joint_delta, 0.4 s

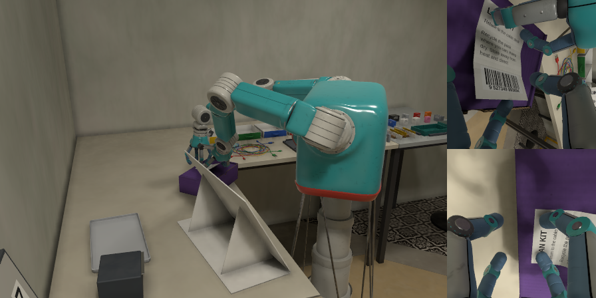R joints 83 29 -88 59 -91 71 102, 594 -149 909, 12 -2 -99, -57 82 -8, 54, tips 0 -34 123, 34 0 123, 0 33 123, -34 0 123. L joints 109 11 -125 88 -3 -16 -14, 488 -128 943, 39 -66 -65, 73 -21 65, 31, tips 0 22 123, 96 0 109, 0 -23 123, -97 0 108. Torso joints 488. Base. Camera -52 1309 1538, 32 -88 -34, -94 -34 -1

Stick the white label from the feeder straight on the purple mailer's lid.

R494498496500494491503507t500500501i503500501m500507501r500500500 L530510499575512442501499t500499500i499500501m500501500r500500500 B500500500
